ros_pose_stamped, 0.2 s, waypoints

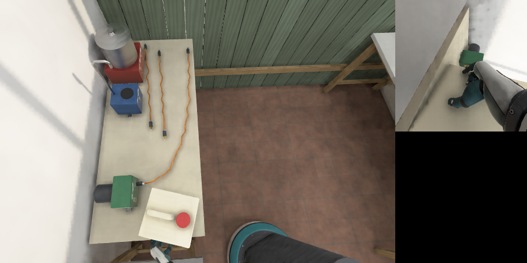R 520 -569 892, -51 -64 -58, 78 -63 0, 53, tips 21 3 125, 15 100 124, 6 44 75, -10 40 66, -22 39 59. Base. Camera 316 -626 2021, -18 -31 -93, -89 46 2
pose: {position: {x: 0.5199, y: -0.5691, z: 0.8923}, orientation: {x: 0.801, y: 0.382, z: -0.416, w: 0.198}}
gripper: {position: 0.0535}
thumb: {thumb_x: 0.0213, thumb_y: 0.0035, thumb_z: 0.1248}
index: {index_x: 0.0147, index_y: 0.1001, index_z: 0.1242}
middle: {middle_x: 0.0065, middle_y: 0.0438, middle_z: 0.0745}
ring: {ring_x: -0.0097, ring_y: 0.0404, ring_z: 0.0663}
little: {little_x: -0.0215, little_y: 0.0391, little_z: 0.0595}
base: {forward: 0.0000, left: 0.0000, turn_left: 0.000}

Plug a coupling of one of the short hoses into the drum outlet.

pose: {position: {x: 0.4886, y: -0.5858, z: 0.8918}, orientation: {x: 0.800, y: 0.374, z: -0.426, w: 0.197}}
gripper: {position: 0.0506}
thumb: {thumb_x: 0.0059, thumb_y: -0.0021, thumb_z: 0.1229}
index: {index_x: 0.0098, index_y: 0.0834, index_z: 0.1252}
middle: {middle_x: 0.0065, middle_y: 0.0438, middle_z: 0.0746}
ring: {ring_x: -0.0097, ring_y: 0.0404, ring_z: 0.0660}
little: {little_x: -0.0213, little_y: 0.0391, little_z: 0.0595}
